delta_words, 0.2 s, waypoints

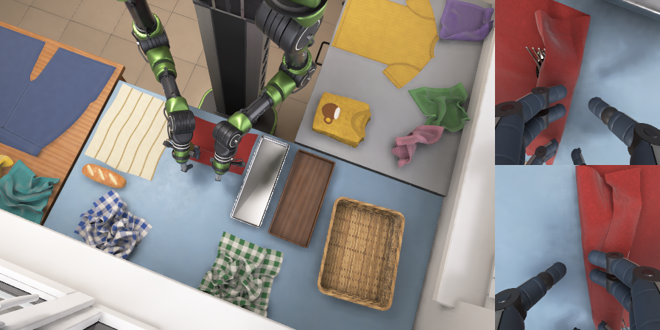R -207 1224 309, 13 99 -5, 35 0 94, 24, tips 0 -21 145, 12 20 147, -12 20 147. L -97 1212 278, -13 99 5, -16 3 -99, 24, tips 0 21 146, 12 -20 147, -12 -20 146. Base. Camera 1268, 1 97 23, 100 -1 0

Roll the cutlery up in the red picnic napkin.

R down 2 close 1t500500500i500500500m500499500 L left 1 down 1 close 1t500500499i500500500m500501500 B500500500
